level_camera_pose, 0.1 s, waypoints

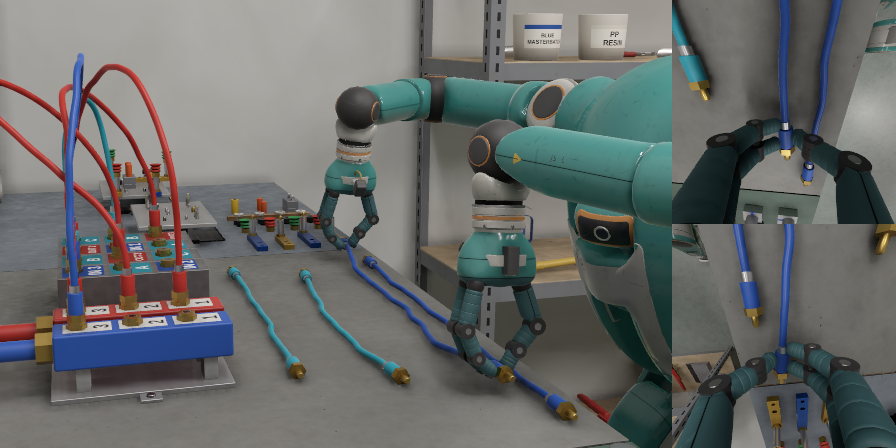R 15 358 1594, -9 99 13, -97 -5 -26, 8, tips 0 -15 144, 12 10 146, -12 10 146. L 177 363 989, -2 99 -16, 97 6 25, 9, tips 0 16 143, 12 -11 145, -12 -10 146. Base. Camera 395, 0 20 98, 100 0 0
R504589648491599513403495474008t500500500i500500500m500500500 L544591497498599484597506525009t500500500i500500500m500500500 B500500500

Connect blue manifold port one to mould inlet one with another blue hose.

R504587647489599512403492479000t500524488i500483491m500480490 L543589497495599484595509529000t500479490i500517492m500517492
